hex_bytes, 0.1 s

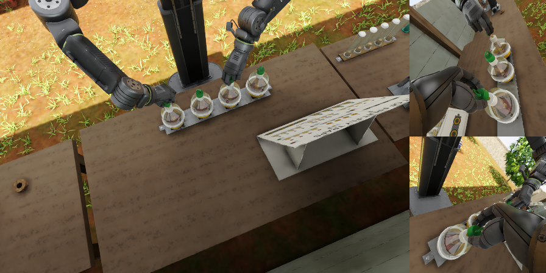R -193 668 411, 0 100 0, 70 0 72, 21, tips 12 22 105, 20 54 105, 5 55 105, -9 35 47, -18 35 43. L 40 666 498, 0 100 0, 56 0 83, 21, tips 13 -21 104, 20 -55 105, 5 -54 105, -9 -36 47, -18 -35 43. Base. Camera 841, -8 92 38, 100 8 0

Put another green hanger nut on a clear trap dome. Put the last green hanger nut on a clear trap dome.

7FF7FA81B7F87DD80AED28008008008008008008008008008008008008008008007FD80781C7FA80F800ECF800800800800800800800800800800800800800800800800800800
